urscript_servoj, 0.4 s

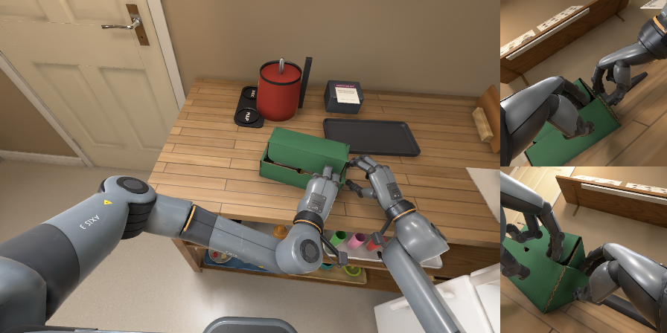R joints -22 30 -9 104 -22 19 59, 518 -265 63, 70 41 -59, 62 7 78, 35, tips 17 21 124, 26 73 124, 6 73 125, -13 40 66. L joints 55 15 -102 90 -41 -78 115, 474 -186 67, 72 -27 -64, -59 25 -77, 36, tips 16 -21 123, 26 -73 125, 6 -75 125, -13 -40 66. Torso joints 645. Base. Head 2 52. Camera 123 3 592, 61 2 -79, 3 -100 0
servoj([-0.3800, 0.5254, -0.1484, 1.8175, -0.3871, 0.3237, 1.0235]) # right
rq_move(161) # right
set_thumb([0.017, 0.021, 0.124]) # right
set_index([0.026, 0.073, 0.124]) # right
set_middle([0.006, 0.073, 0.125]) # right
set_ring([-0.013, 0.040, 0.066]) # right
servoj([0.9533, 0.2614, -1.7869, 1.5764, -0.7193, -1.3695, 1.9993]) # left
rq_move(159) # left
set_thumb([0.016, -0.021, 0.123]) # left
set_index([0.026, -0.073, 0.125]) # left
set_middle([0.006, -0.075, 0.125]) # left
set_ring([-0.013, -0.040, 0.066]) # left
set_torso([0.645])
set_base([0.000, 0.000, 0.0000])
set_head([0.0342, 0.9092])

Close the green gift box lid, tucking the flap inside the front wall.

servoj([-0.3771, 0.5311, -0.1543, 1.8099, -0.3881, 0.3171, 1.0260]) # right
rq_move(201) # right
set_index([0.025, 0.064, 0.123]) # right
set_ring([-0.013, 0.041, 0.066]) # right
servoj([0.9500, 0.2527, -1.7883, 1.5480, -0.7199, -1.3532, 2.0132]) # left
rq_move(157) # left
set_thumb([0.017, -0.021, 0.123]) # left
set_middle([0.006, -0.076, 0.125]) # left
